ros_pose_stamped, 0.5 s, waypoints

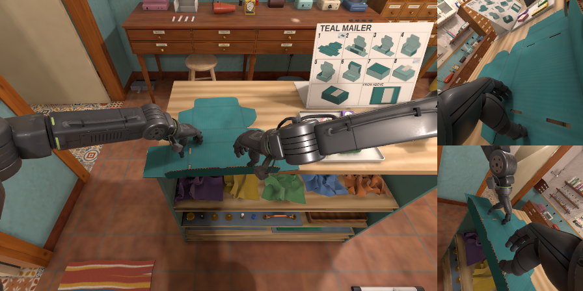R 451 -70 938, 8 6 -100, 81 58 10, 25, tips 12 20 105, 18 58 105, 3 58 105, -10 59 102, -24 61 92. L 562 91 846, -1 1 -100, -75 66 2, 64, tips 13 -1 105, 18 -78 105, 4 -76 105, -11 -79 102, -23 -80 90. Base. Head 0 50. Camera 130 -1 1376, 64 0 -77, 0 -100 0
right_pose: {position: {x: 0.4506, y: -0.0700, z: 0.9382}, orientation: {x: 0.455, y: 0.889, z: 0.044, w: 0.023}}
right_gripper: {position: 0.0254}
right_thumb: {thumb_x: 0.0123, thumb_y: 0.0204, thumb_z: 0.1046}
right_index: {index_x: 0.0178, index_y: 0.0583, index_z: 0.1052}
right_middle: {middle_x: 0.0033, middle_y: 0.0584, middle_z: 0.1050}
right_ring: {ring_x: -0.0103, ring_y: 0.0592, ring_z: 0.1024}
right_little: {little_x: -0.0236, little_y: 0.0611, little_z: 0.0920}
left_pose: {position: {x: 0.5624, y: 0.0913, z: 0.8457}, orientation: {x: 0.409, y: -0.912, z: -0.007, w: 0.005}}
left_gripper: {position: 0.0641}
left_thumb: {thumb_x: 0.0127, thumb_y: -0.0007, thumb_z: 0.1046}
left_index: {index_x: 0.0180, index_y: -0.0784, index_z: 0.1050}
left_middle: {middle_x: 0.0036, middle_y: -0.0764, middle_z: 0.1053}
left_ring: {ring_x: -0.0105, ring_y: -0.0788, ring_z: 0.1018}
left_little: {little_x: -0.0231, little_y: -0.0795, little_z: 0.0900}
base: {forward: 0.0000, left: 0.0000, turn_left: 0.000}
head: {pan: -0.001, tilt: 0.872}

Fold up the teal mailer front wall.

right_pose: {position: {x: 0.4615, y: -0.0693, z: 0.9406}, orientation: {x: 0.435, y: 0.899, z: 0.039, w: 0.021}}
right_gripper: {position: 0.0248}
right_thumb: {thumb_x: 0.0128, thumb_y: 0.0208, thumb_z: 0.1042}
right_index: {index_x: 0.0178, index_y: 0.0583, index_z: 0.1051}
right_middle: {middle_x: 0.0033, middle_y: 0.0585, middle_z: 0.1050}
right_ring: {ring_x: -0.0103, ring_y: 0.0593, ring_z: 0.1023}
right_little: {little_x: -0.0235, little_y: 0.0613, little_z: 0.0920}
left_pose: {position: {x: 0.5624, y: 0.0993, z: 0.8410}, orientation: {x: 0.449, y: -0.893, z: -0.013, w: 0.009}}
left_gripper: {position: 0.0623}
left_thumb: {thumb_x: 0.0127, thumb_y: 0.0000, thumb_z: 0.1048}
left_index: {index_x: 0.0180, index_y: -0.0785, index_z: 0.1050}
left_middle: {middle_x: 0.0018, middle_y: -0.0729, middle_z: 0.1060}
left_ring: {ring_x: -0.0105, ring_y: -0.0789, ring_z: 0.1018}
left_little: {little_x: -0.0231, little_y: -0.0796, little_z: 0.0900}
base: {forward: 0.0001, left: 0.0000, turn_left: 0.000}
